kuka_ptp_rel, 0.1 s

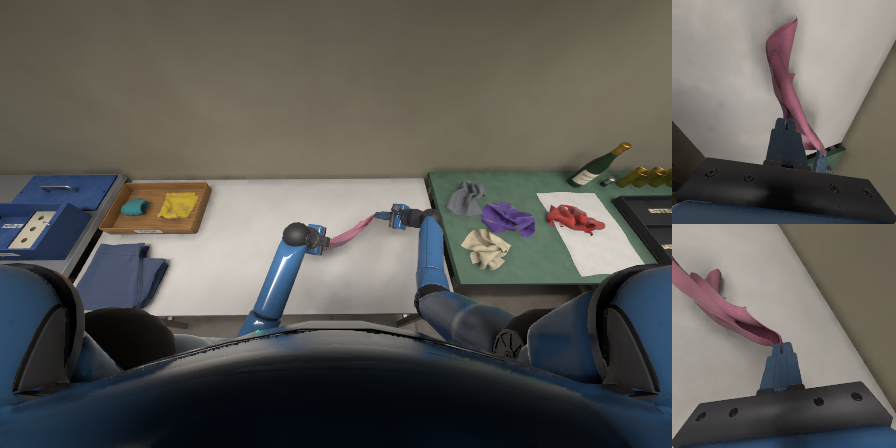R joints 15 15 67 54 -70 62, 601 -182 144, 45 67 -60, 88 -20 44, 2. L joints -20 -6 113 9 -82 -83, 451 40 197, 34 -30 -89, 90 -18 40, 2. Torso joints 837. Base. Head 0 60. Camera 97 0 946, 50 0 -87, 0 -100 0

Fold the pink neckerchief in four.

R: PTP_REL {A1 0.20, A2 -0.49, A3 2.15, A4 -0.22, A5 -2.00, A6 3.79}
R: GRIP(0.0)
L: PTP_REL {A1 0.62, A2 -0.77, A3 1.45, A4 0.36, A5 0.54, A6 -1.40}
L: GRIP(0.6)
